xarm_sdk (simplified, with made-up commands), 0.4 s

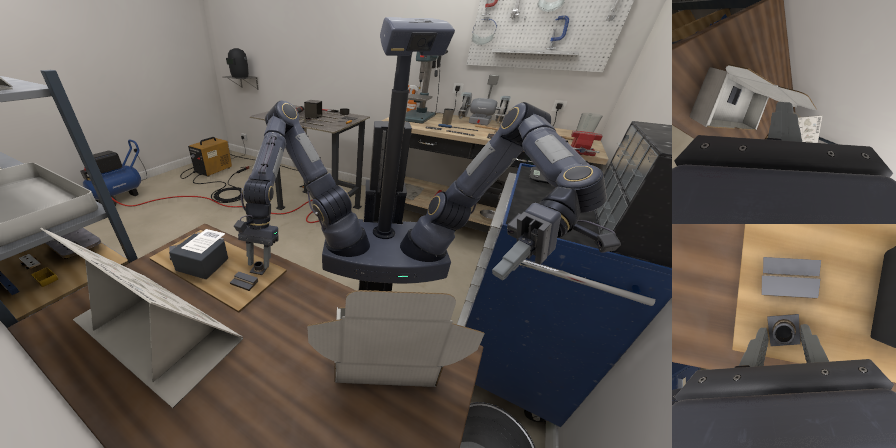R 283 -409 36, 25 -4 -97, -18 -98 0, 42. L 556 149 289, 53 -69 -50, 30 -40 87, 0. Base. Camera 986 -113 640, -84 -7 -53, -9 100 1
right.set_servo_cartesian([282.6, -409.4, 36.0, -179.8, -14.9, -10.5])
right.set_gripper_position(328)
left.set_servo_cartesian([556.3, 149.1, 289.2, 120.0, -0.1, 37.5])
left.set_gripper_position(0)
base.move(0.0, 0.0, 0.0)

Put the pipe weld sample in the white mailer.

right.set_servo_cartesian([282.5, -408.9, 36.0, -179.8, -15.0, -10.6])
right.set_gripper_position(112)
left.set_servo_cartesian([556.5, 149.0, 289.1, 120.0, -0.1, 37.5])
left.set_gripper_position(1)
base.move(0.1, 0.1, 0.0)
